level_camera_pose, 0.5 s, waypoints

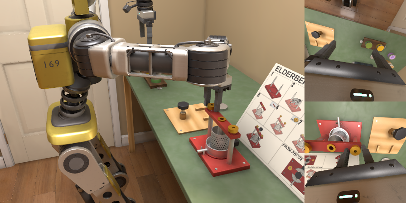R 192 461 843, 0 100 0, -52 0 86, 38. L -37 323 1229, 0 100 0, -28 0 96, 110. Base. Camera 1417, -1 46 89, 100 3 0
R548615461500600500448500586038 L491581557500600500472500596110 B500500500

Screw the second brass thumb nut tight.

R548615461500600500400500492038
